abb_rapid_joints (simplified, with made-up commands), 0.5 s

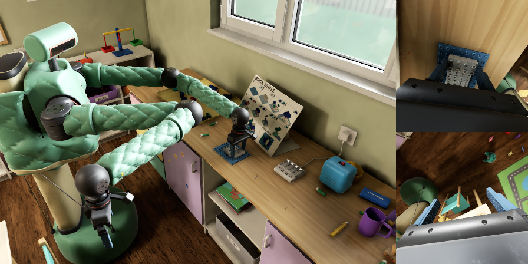R joints 94 13 78 124 81 97 43, 259 -764 958, 0 0 -100, 0 -100 0, 110. L joints 86 -8 -94 55 88 -85 -6, 866 -297 762, 0 1 -100, -93 -35 0, 62. Torso joints 511. Camera 420 -1374 1712, 18 79 -58, 97 -24 -3
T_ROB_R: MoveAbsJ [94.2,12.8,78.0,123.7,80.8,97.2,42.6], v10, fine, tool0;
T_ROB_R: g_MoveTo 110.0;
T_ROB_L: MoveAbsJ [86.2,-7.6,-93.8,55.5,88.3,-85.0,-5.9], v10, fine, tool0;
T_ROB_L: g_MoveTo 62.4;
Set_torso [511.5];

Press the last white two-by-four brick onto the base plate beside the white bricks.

T_ROB_L: MoveAbsJ [85.4,-7.6,-94.0,55.3,87.6,-84.4,-6.0], v30, fine, tool0;
T_ROB_L: g_MoveTo 52.8;
